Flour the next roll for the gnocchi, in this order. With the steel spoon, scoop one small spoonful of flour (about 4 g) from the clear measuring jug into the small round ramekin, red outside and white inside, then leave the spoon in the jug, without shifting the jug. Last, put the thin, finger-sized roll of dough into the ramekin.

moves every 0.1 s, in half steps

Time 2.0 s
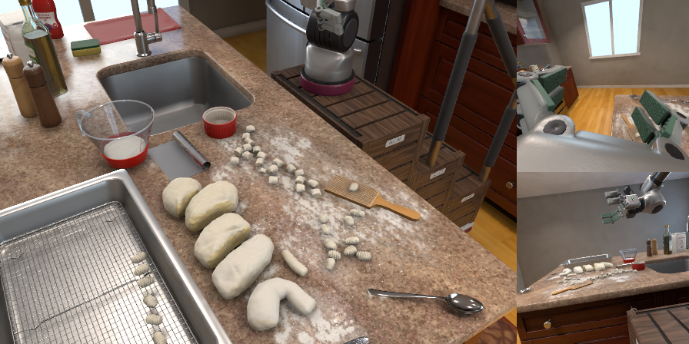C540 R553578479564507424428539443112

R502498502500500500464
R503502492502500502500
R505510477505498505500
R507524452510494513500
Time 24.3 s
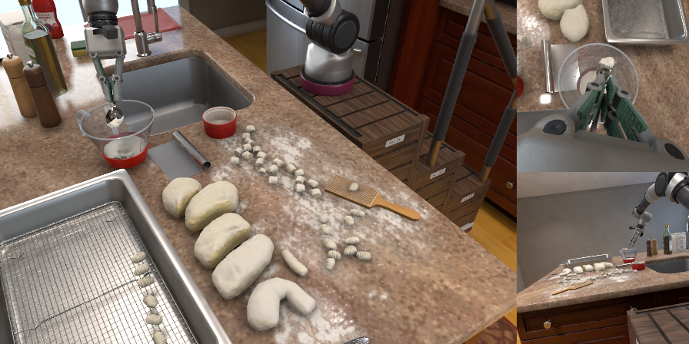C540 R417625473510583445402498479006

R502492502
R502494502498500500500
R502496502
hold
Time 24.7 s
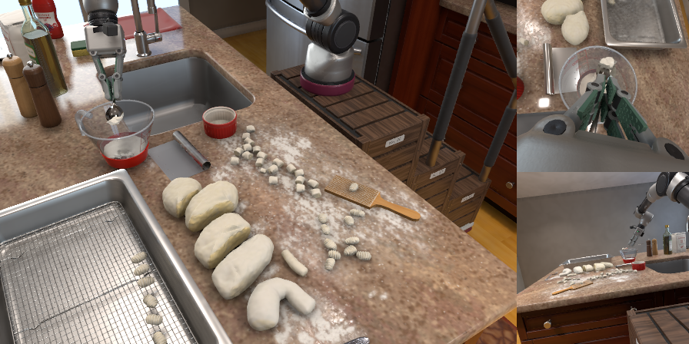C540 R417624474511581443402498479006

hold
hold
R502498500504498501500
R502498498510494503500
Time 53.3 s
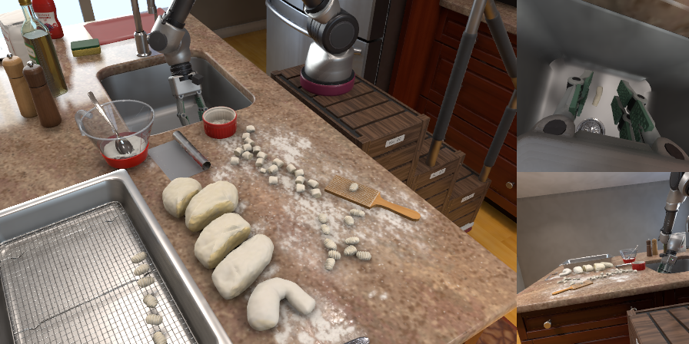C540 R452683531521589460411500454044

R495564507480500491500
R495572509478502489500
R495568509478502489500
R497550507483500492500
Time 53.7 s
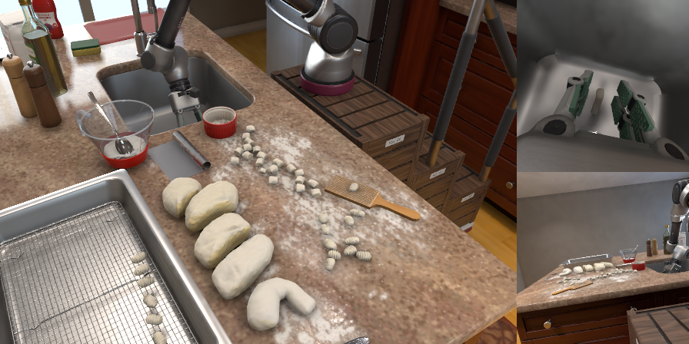C540 R451697532527580447411500454044

R499530504489500495500
hold
R502500500
hold
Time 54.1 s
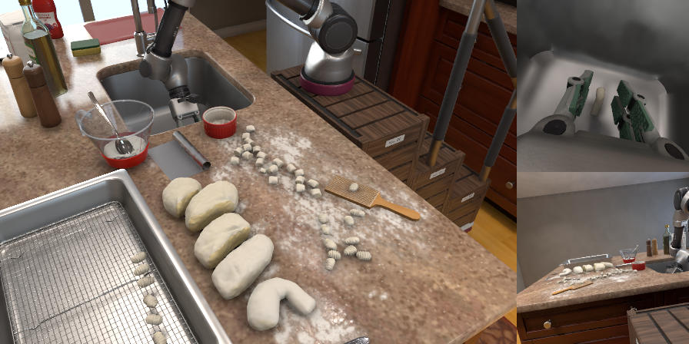C540 R450702533529577443411500454044

hold
R502510498500500500492
R501524496500498500500
R499534494
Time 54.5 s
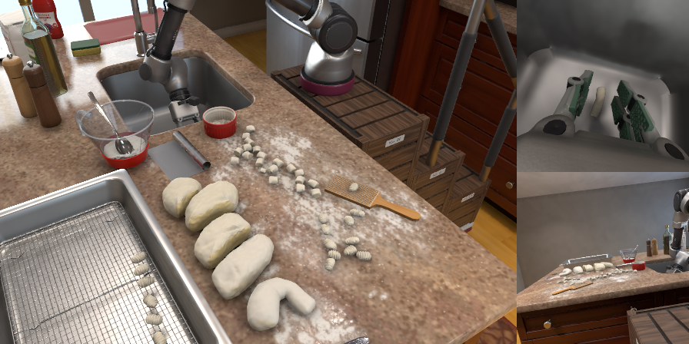C540 R450705532530577443411500454044

R499536492
R501532494
R501522496
R502512498
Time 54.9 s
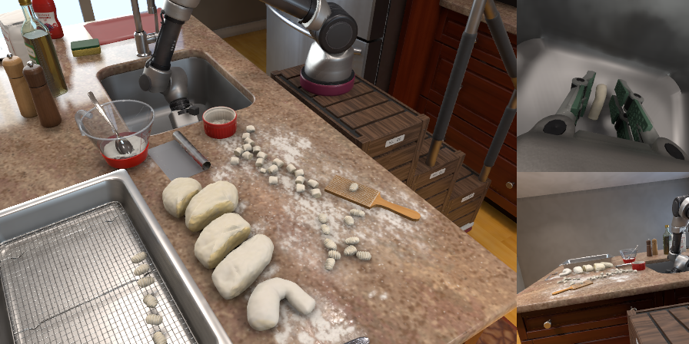C540 R450712531530577443411500454036

R504506499
hold
hold
R502496500500500500480
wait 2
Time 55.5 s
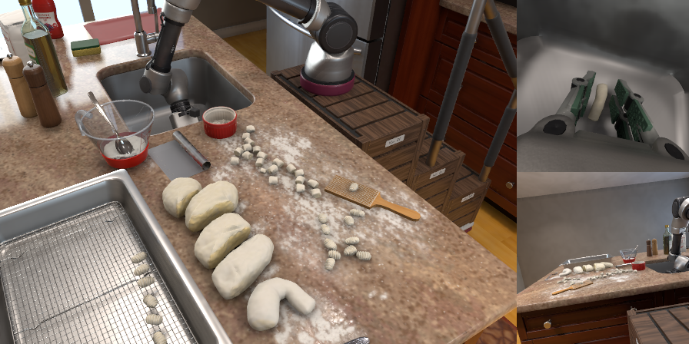C540 R450713531530577443411500454036

hold
hold
hold
hold
hold
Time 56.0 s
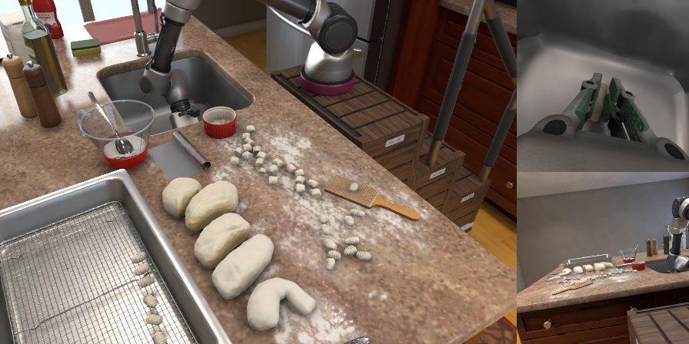C540 R450713531530577443411500454016

R502488500
R502478500
R504462497502500502500
R505448495505500503500
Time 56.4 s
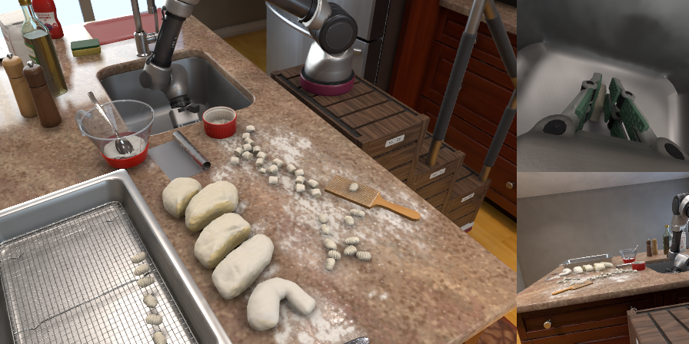C540 R450708531529578444411500454016

R507438491509498505500
R511438490511498507500
R509452491511500507500
R507470493
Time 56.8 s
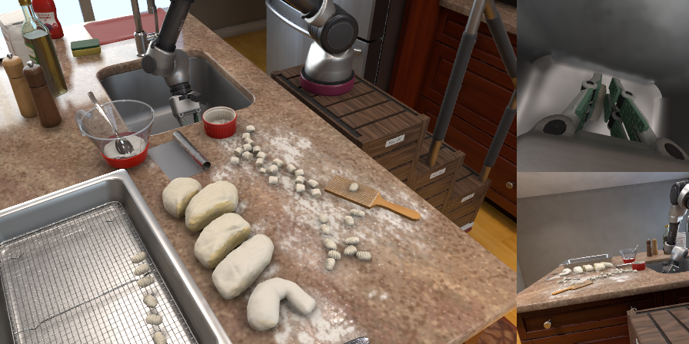C540 R452697529526583450411500453016

R504484497502500502500
hold
hold
hold
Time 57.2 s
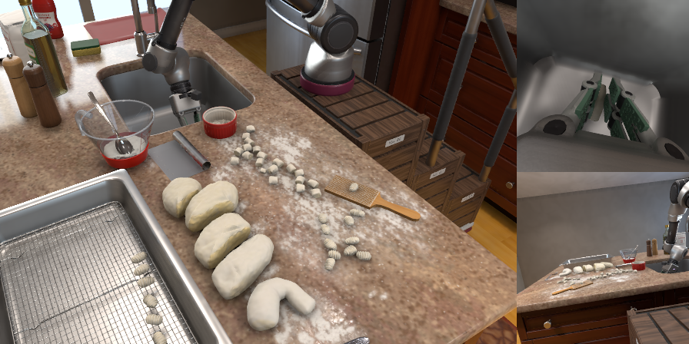C540 R452696529526583450412499453016

R504482499502500500500
R506462497
R505434495502500502500
R507414495504500501500
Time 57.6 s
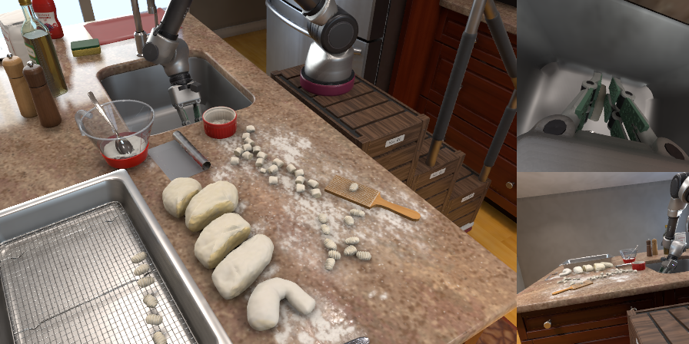C540 R452686528525584451411500454016

R509404495504500501500
R509404493504500501500
R509402493
R509402493502500500500
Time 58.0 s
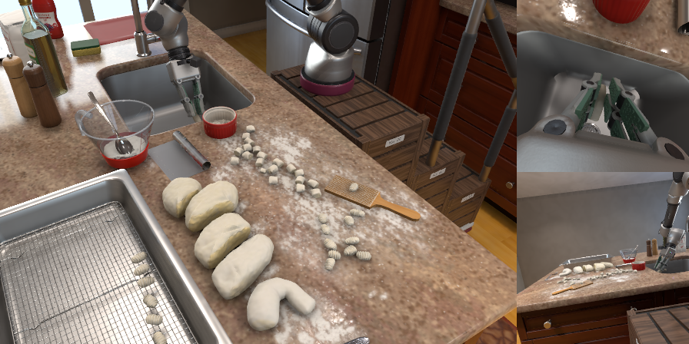C540 R454665527524585454411500454016

R511402490
R512404488498500498500
R516408484
R519414479495500497500
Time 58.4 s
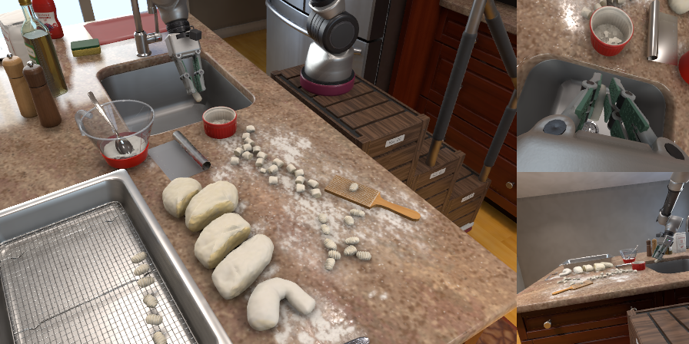C540 R456645524525585453411500454016

R525430466493500495500
R533448451491500495500
R543468435489500493500
R548482427487500494500
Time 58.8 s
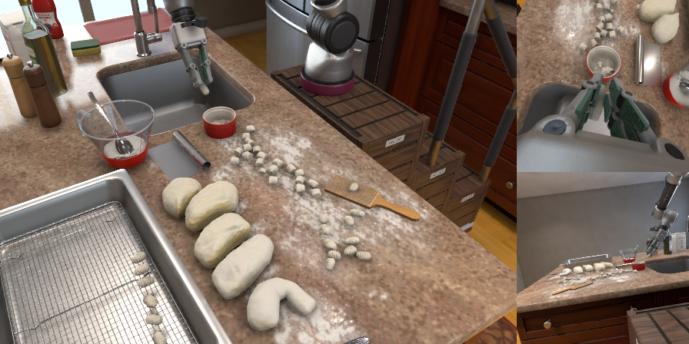C540 R464636512528580447411501454016

R548498427489500493500
R547506431489500495500
R542514438491500495500
R535518447492500497500
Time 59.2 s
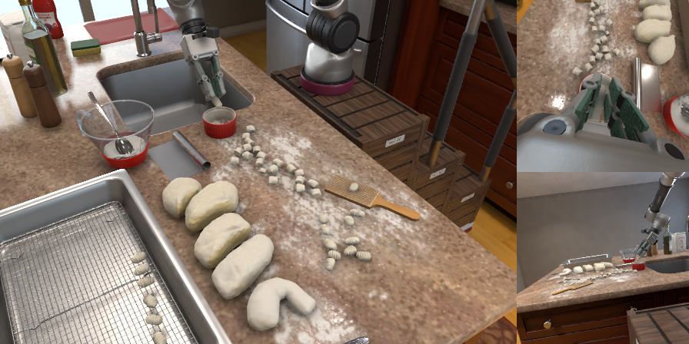C540 R473638498531576443411501454016

R527516462493500497500
R517508477
R509502491
R504500497
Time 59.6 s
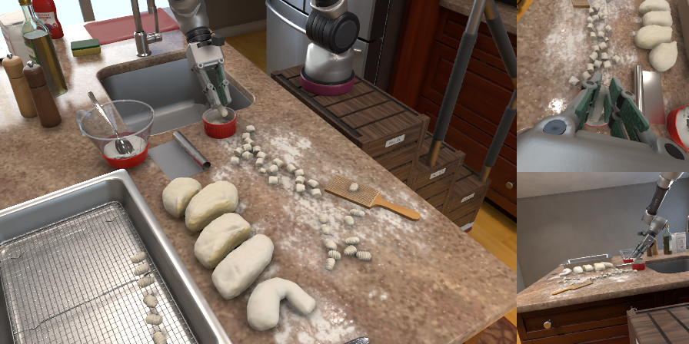C540 R476640493531574441411501454016

hold
hold
R502504502
R502512500
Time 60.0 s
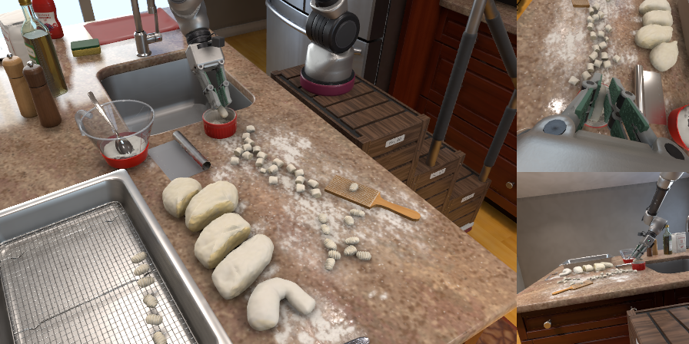C540 R476641493531574441411501454016

R502524500
R502532502498500502500
R502532502
R502528502
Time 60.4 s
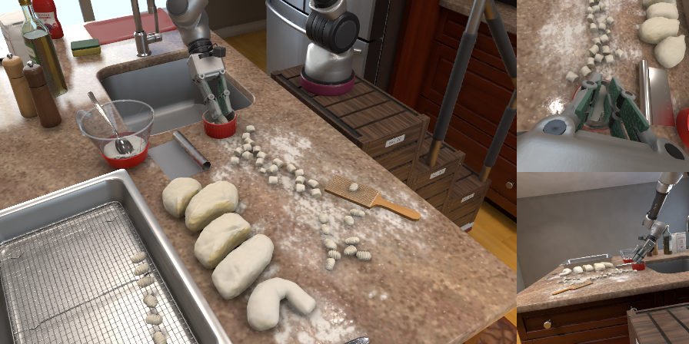C540 R476648493531574440411500454016

R502522502
R502514502
R502508500
R502504500
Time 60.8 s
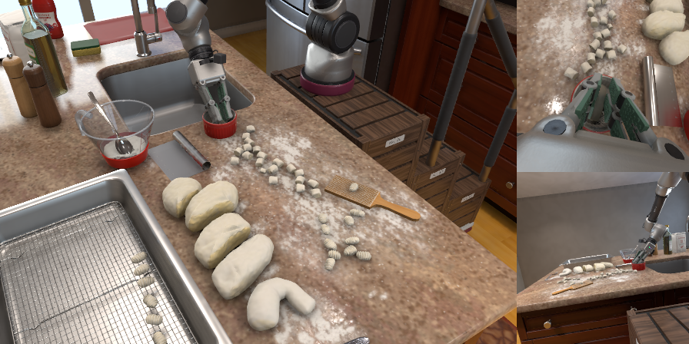C540 R476652493531574440411500454016

hold
hold
hold
hold
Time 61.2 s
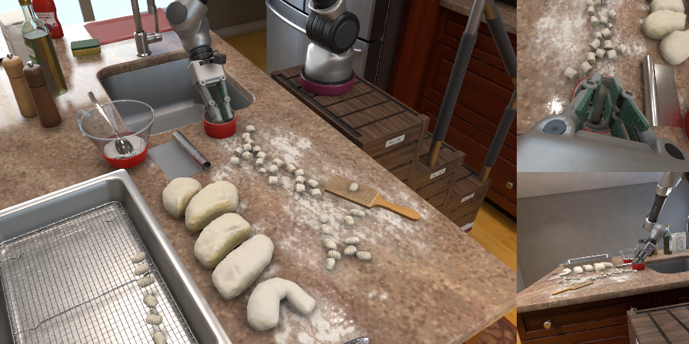C540 R476652494531574440411500454016

hold
hold
R502498500500500500513
hold
hold
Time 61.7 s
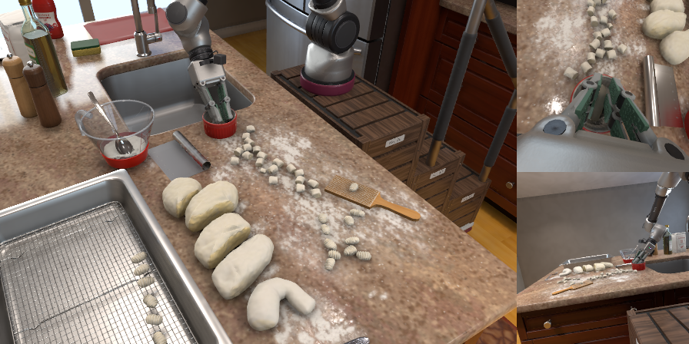C540 R476652493531574440411500454018

hold
hold
hold
hold
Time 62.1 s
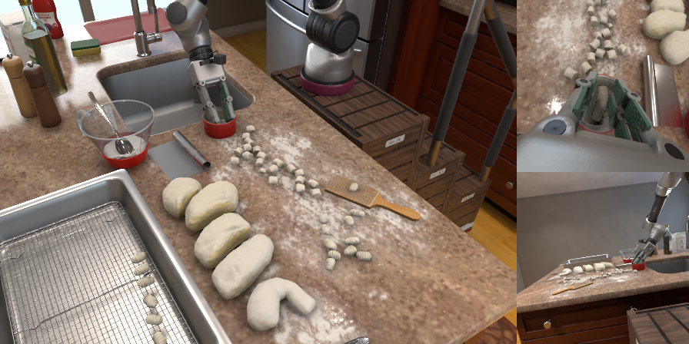C540 R476652493531574440411500454029

hold
hold
R502494502
R502492502
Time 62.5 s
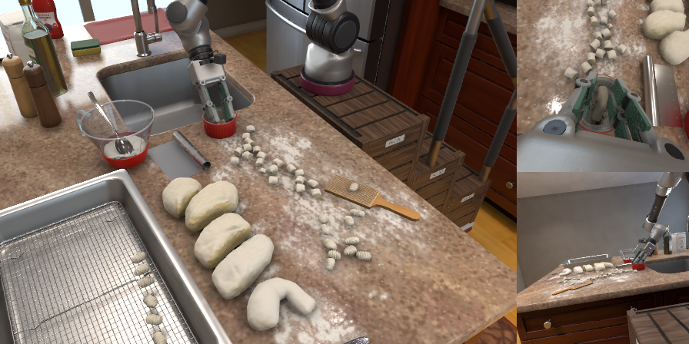C540 R476652494531574440411500454029

R502488500
R502486500
R502484500
R502484502
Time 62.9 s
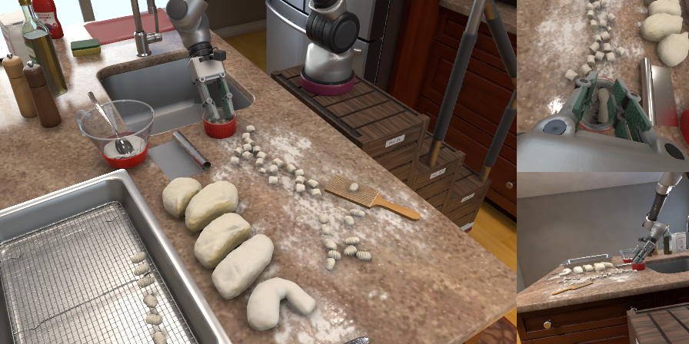C540 R476649493531574440411500454029

R502488502
R502492500
hold
hold
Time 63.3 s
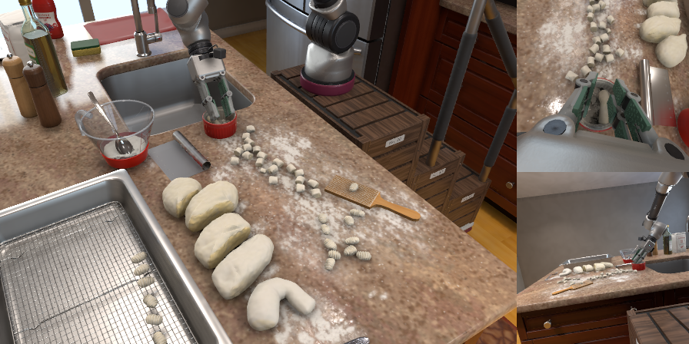C540 R476648493531574440411500454029

hold
hold
hold
R502494502
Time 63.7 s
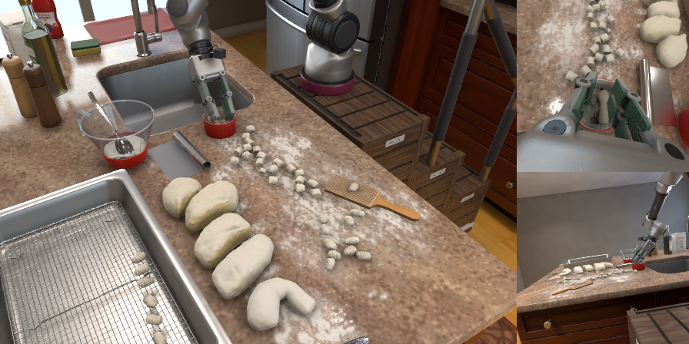C540 R476648493531574440411500454029

R502490502
R502484502
R500482500
R502480500
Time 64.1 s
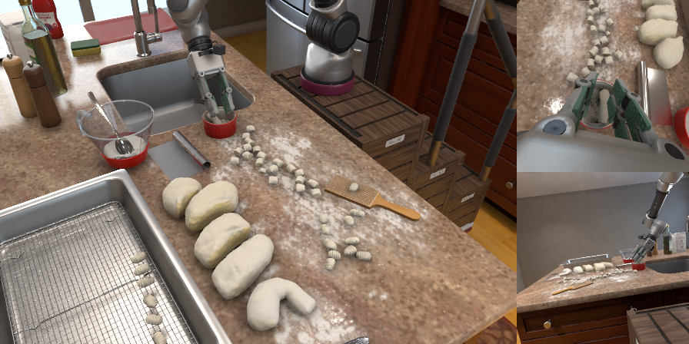C540 R476645493531574440411500454029

R502482500
R502486502
R502490502
hold
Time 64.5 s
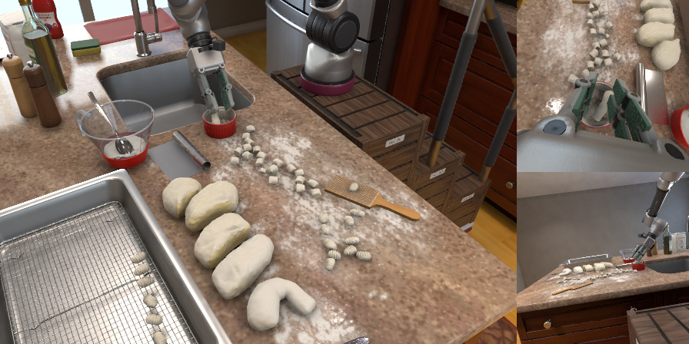C540 R476643494531574440411500454029

R502496500
hold
hold
hold
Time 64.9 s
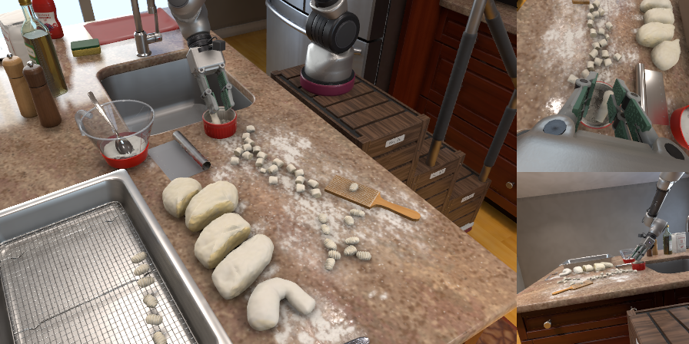C540 R476643493531574440411500454029

hold
hold
hold
hold
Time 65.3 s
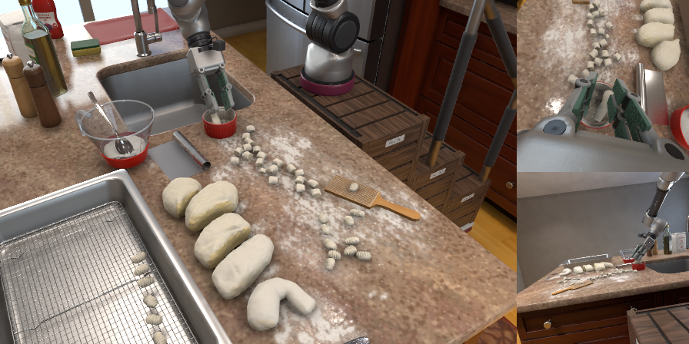C540 R476643493531574440411500454029

hold
hold
hold
hold
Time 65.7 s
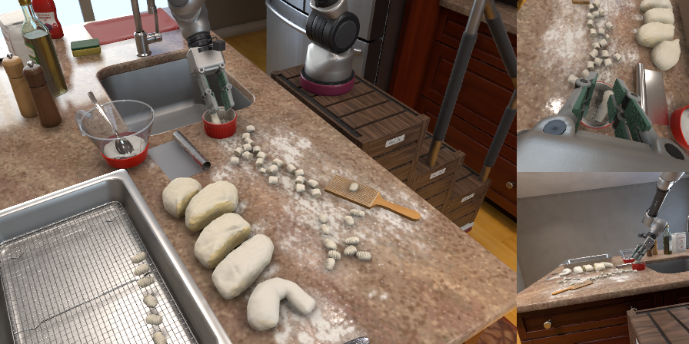C540 R476643493531574440411500454029

hold
R502498502502500498516
R504498501503500495500
R507498503505500489500
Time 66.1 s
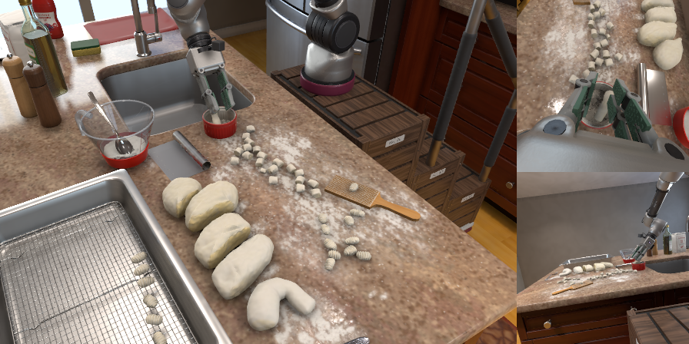C540 R476643494533574442411503454030

R507498503508500487500
R507500503510500484500
R508500503510500482500
R507500505508500483500
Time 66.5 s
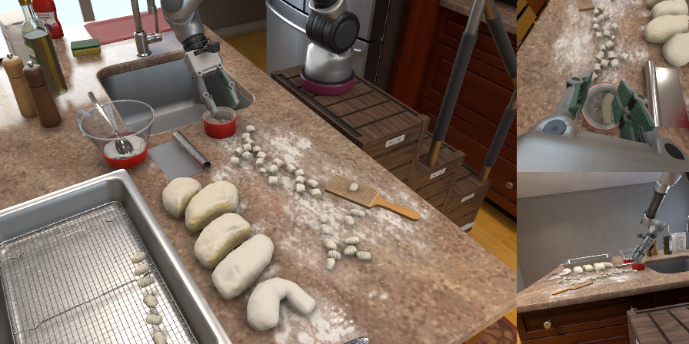C540 R477644494542573446412517455045

R509500505508500485500
R511502505507500489500
R513504504505500493500
R513506508501500496500
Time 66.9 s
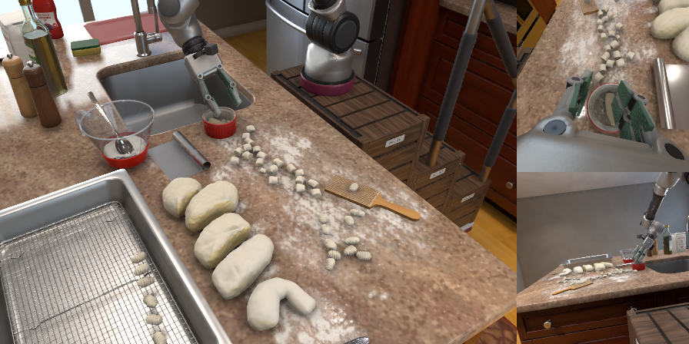C540 R479645495547572450414526456045

R515508508
R515506508
R515504508
R516500510
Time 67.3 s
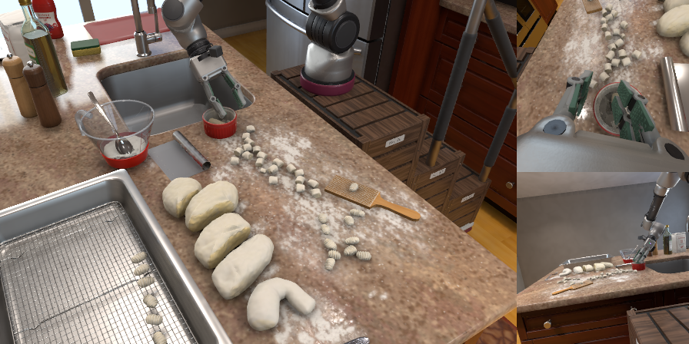C540 R482647497548572449414526456045

R518498510
R518498510
R515498508
R511498507
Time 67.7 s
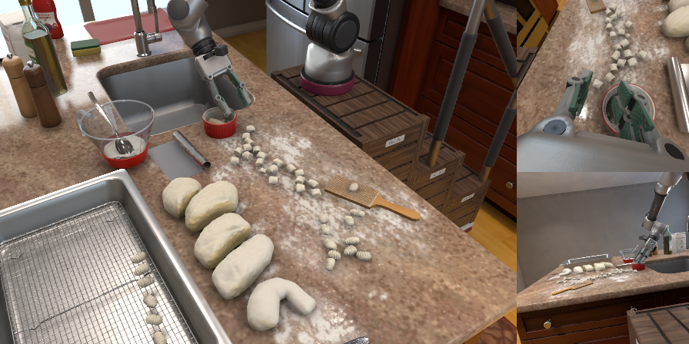C540 R485647499548572449414526456045

R508498503
hold
hold
hold
R500490500
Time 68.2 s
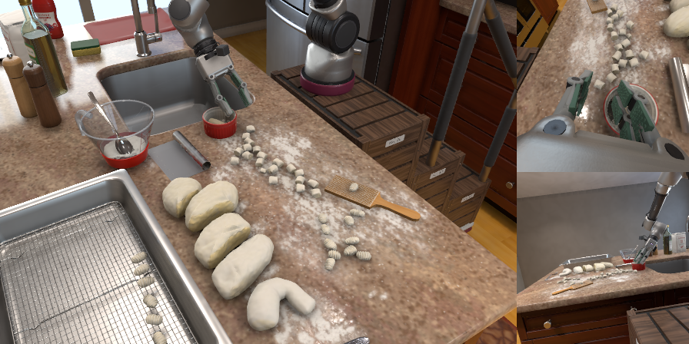C540 R486647499548572449414526456045

R500482500
R498468500
R496458499500500502540
R490444499495500507540
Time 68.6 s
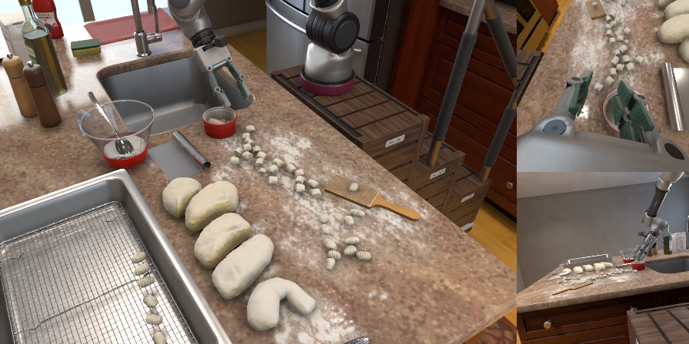C540 R485640499547572449414525456045

R482430501490500512540
R476420501488500516540
R476416501486500518540
R476418501484500516534
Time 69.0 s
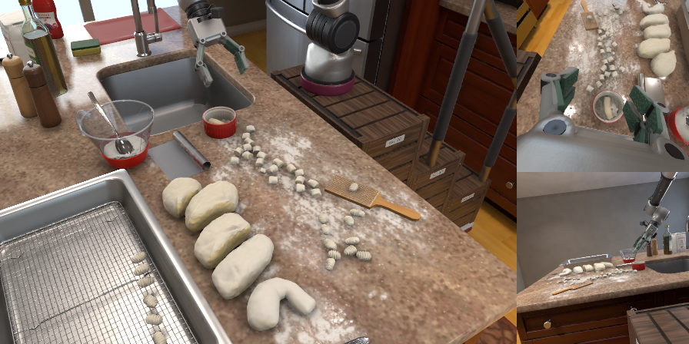C540 R479623499538572442412510454085

R478428503486500514500
R484446502492500511500
R492466501495500509500
R498484500497500505500
